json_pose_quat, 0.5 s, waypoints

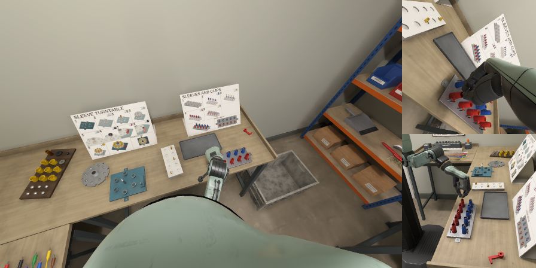R 475 -228 89, 6 -36 -93, 100 3 5, 0, tips 19 48 148, 31 63 150, 8 65 149, -13 49 74. Base. Head -17 52. Camera 102 -22 884, 59 -18 -79, -29 -96 0
{"arm": {"position": [0.475, -0.228, 0.089], "rotation": [0.151, 0.689, 0.700, -0.110], "gripper": 0.000, "thumb": [0.019, 0.048, 0.148], "index": [0.031, 0.063, 0.150], "middle": [0.008, 0.065, 0.149], "ring": [-0.013, 0.049, 0.074]}, "base": [0.000, 0.000, 0.000], "head": [-0.298, 0.908]}

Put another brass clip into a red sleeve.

{"arm": {"position": [0.474, -0.226, 0.086], "rotation": [0.151, 0.678, 0.710, -0.113], "thumb": [0.020, 0.052, 0.147], "index": [0.030, 0.060, 0.149]}}
